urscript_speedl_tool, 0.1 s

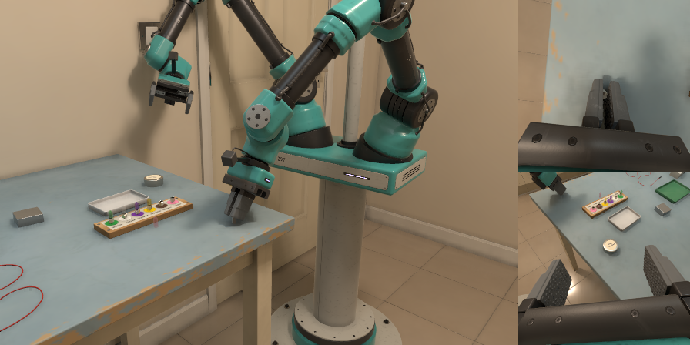R -256 205 1254, 5 40 -91, -95 -26 -17, 94. L -49 374 851, -37 84 -39, -73 0 69, 7. Camera 399, 0 32 95, 100 0 0

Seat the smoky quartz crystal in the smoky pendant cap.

speedl(in_tool([0.000, 0.000, 0.000, 0.00, 0.00, 0.00]), a=5) # right
rq_move(0) # right
speedl(in_tool([0.080, 0.017, -0.101, 0.04, 0.07, 0.13]), a=5) # left
rq_move(255) # left
